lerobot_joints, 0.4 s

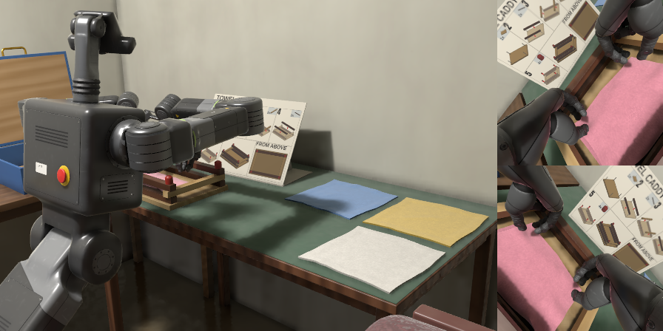R joints 102 4 -92 98 -115 84 -97, 452 108 848, -16 -4 -99, 96 21 -17, 14, tips 15 33 124, 24 62 125, 6 61 125, -10 40 66, -21 39 59. L joints 90 69 -80 117 76 -68 26, 472 276 836, -16 7 -99, -91 39 17, 13, tips 15 -33 124, 24 -61 125, 6 -61 125, -10 -40 66, -22 -39 59. Torso joints 182. Base. Camera -674 -1133 1349, 73 62 -29, 64 -77 -3
{"right_j1.pos": 102.1, "right_j2.pos": 4.2, "right_j3.pos": -91.8, "right_j4.pos": 98.1, "right_j5.pos": -114.9, "right_j6.pos": 84.4, "right_j7.pos": -96.8, "right_grip.pos": 15, "right_thumb_x.pos": 15.3, "right_thumb_y.pos": 32.5, "right_thumb_z.pos": 124.3, "right_index_x.pos": 23.9, "right_index_y.pos": 61.6, "right_index_z.pos": 125.3, "right_middle_x.pos": 6.4, "right_middle_y.pos": 61.4, "right_middle_z.pos": 125.4, "right_ring_x.pos": -10.0, "right_ring_y.pos": 40.4, "right_ring_z.pos": 65.6, "right_little_x.pos": -21.5, "right_little_y.pos": 39.3, "right_little_z.pos": 59.2, "left_j1.pos": 89.9, "left_j2.pos": 69.2, "left_j3.pos": -79.8, "left_j4.pos": 116.5, "left_j5.pos": 76.1, "left_j6.pos": -67.8, "left_j7.pos": 25.6, "left_grip.pos": 14, "left_thumb_x.pos": 14.8, "left_thumb_y.pos": -32.7, "left_thumb_z.pos": 124.3, "left_index_x.pos": 23.9, "left_index_y.pos": -61.2, "left_index_z.pos": 125.2, "left_middle_x.pos": 6.1, "left_middle_y.pos": -61.0, "left_middle_z.pos": 125.3, "left_ring_x.pos": -9.7, "left_ring_y.pos": -40.3, "left_ring_z.pos": 66.3, "left_little_x.pos": -21.5, "left_little_y.pos": -39.2, "left_little_z.pos": 59.2, "t1.pos": 182.2, "forward.pos": 0.0, "left.pos": 0.0, "turn_left.pos": 0.0}

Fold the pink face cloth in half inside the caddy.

{"right_j1.pos": 101.8, "right_j2.pos": 4.3, "right_j3.pos": -92.0, "right_j4.pos": 98.0, "right_j5.pos": -115.3, "right_j6.pos": 84.0, "right_j7.pos": -96.9, "right_grip.pos": 15, "right_thumb_x.pos": 15.3, "right_thumb_y.pos": 32.2, "right_thumb_z.pos": 124.4, "right_index_x.pos": 23.9, "right_index_y.pos": 61.5, "right_index_z.pos": 125.3, "right_middle_x.pos": 6.4, "right_middle_y.pos": 61.3, "right_middle_z.pos": 125.4, "right_ring_x.pos": -10.0, "right_ring_y.pos": 40.5, "right_ring_z.pos": 65.5, "right_little_x.pos": -20.8, "right_little_y.pos": 39.7, "right_little_z.pos": 58.4, "left_j1.pos": 89.7, "left_j2.pos": 68.9, "left_j3.pos": -79.9, "left_j4.pos": 116.1, "left_j5.pos": 75.6, "left_j6.pos": -67.7, "left_j7.pos": 26.3, "left_grip.pos": 14, "left_thumb_x.pos": 14.7, "left_thumb_y.pos": -32.5, "left_thumb_z.pos": 124.3, "left_index_x.pos": 23.5, "left_index_y.pos": -60.6, "left_index_z.pos": 124.8, "left_middle_x.pos": 6.1, "left_middle_y.pos": -61.2, "left_middle_z.pos": 124.8, "left_ring_x.pos": -9.7, "left_ring_y.pos": -40.6, "left_ring_z.pos": 66.5, "left_little_x.pos": -21.2, "left_little_y.pos": -38.6, "left_little_z.pos": 59.0, "t1.pos": 182.1, "forward.pos": -0.1, "left.pos": 0.0, "turn_left.pos": 0.0}
